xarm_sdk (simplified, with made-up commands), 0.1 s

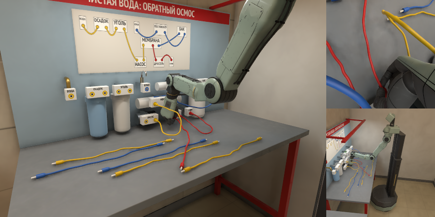R 643 -280 51, 28 -69 -67, 8 71 -70, 0, tips 23 45 127, 25 65 129, 8 52 82, -13 49 73. Base. Camera -41 609 396, 64 -73 -24, -76 -65 -1
arm.set_servo_cartesian([643.3, -279.8, 50.8, -133.9, 14.6, -171.4])
arm.set_gripper_position(0)
arm.move_thumb(23.1, 44.8, 127.3)
arm.move_index(25.0, 65.1, 129.2)
arm.move_middle(8.2, 52.4, 82.3)
arm.move_ring(-13.3, 48.8, 73.3)
base.move(0.0, 0.0, 0.0)

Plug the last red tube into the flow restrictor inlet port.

arm.set_servo_cartesian([651.8, -283.0, 50.7, -133.9, 14.8, -171.3])
arm.set_gripper_position(4)
arm.move_thumb(26.1, 68.8, 113.0)
arm.move_index(30.2, 42.1, 114.0)
arm.move_middle(8.2, 52.4, 78.3)
arm.move_ring(-13.3, 49.8, 70.3)
